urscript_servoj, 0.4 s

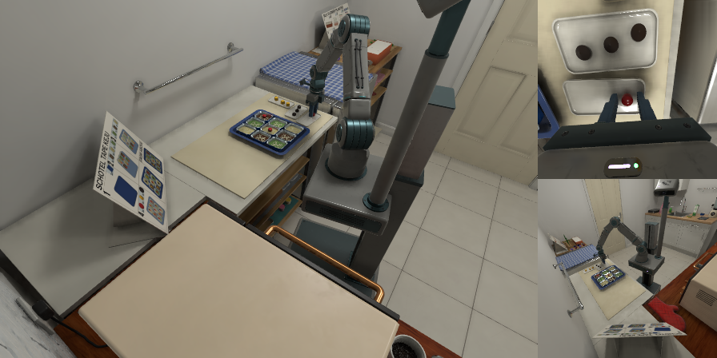R joints 67 40 10 105 -12 36 -37, 313 -435 29, -1 0 -100, -23 -97 0, 34. Torso joints 499. Base. Camera 26 967 872, 25 -68 -69, -93 -38 3
servoj([1.1735, 0.7002, 0.1738, 1.8371, -0.2020, 0.6247, -0.6423])
rq_move(177)
set_torso([0.499])
set_base([0.000, 0.000, 0.0000])

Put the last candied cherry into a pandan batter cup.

servoj([1.1727, 0.6995, 0.1736, 1.8397, -0.2021, 0.6228, -0.6412])
rq_move(216)
set_base([0.000, 0.000, -0.0003])
